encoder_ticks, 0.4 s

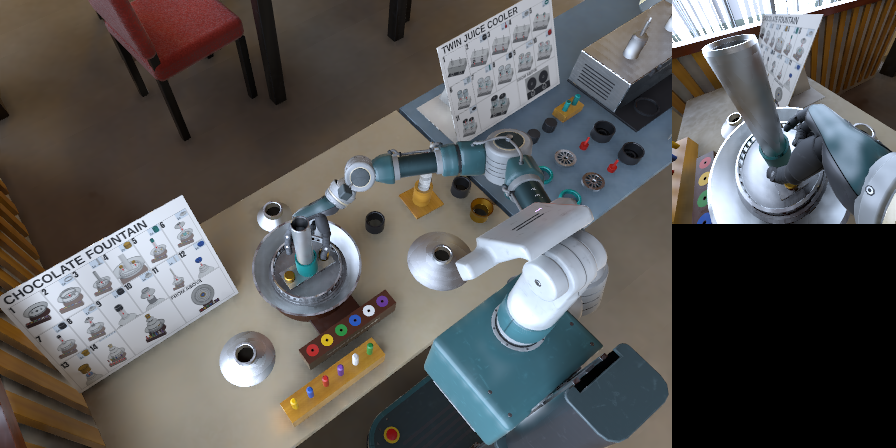R joints 74 32 -88 90 115 -39 9, 502 108 135, -49 50 -71, 71 70 0, 43, tips 15 7 125, 15 86 125, 6 44 73, -10 41 64, -22 40 57. Torso joints 607. Base. Camera -21 362 1222, 43 -28 -86, -59 -81 -3
2887,2414,1052,3077,3356,1601,2149,43,15,7,125,15,86,125,6,44,73,-10,41,64,-22,40,57,607,0,0,2048

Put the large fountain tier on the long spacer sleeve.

2915,2444,1097,3020,3429,1507,2083,46,15,5,125,15,88,125,7,44,74,-10,40,66,-21,40,59,607,0,0,2048
